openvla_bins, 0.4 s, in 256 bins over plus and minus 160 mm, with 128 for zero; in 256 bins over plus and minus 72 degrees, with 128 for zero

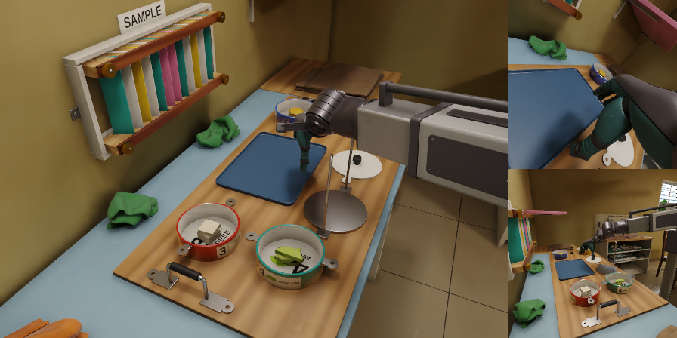R 116 -48 972, -4 70 71, -4 -71 70, 93, tips 15 -8 122, 21 103 119, 4 103 123, -13 98 121, -28 88 104. Base. Camera 640, -2 -81 -58

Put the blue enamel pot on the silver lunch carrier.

130 119 136 129 126 126 248 128 132 128 128 124 129 128 123 128 128 124 128 129 123 130 128 128 128
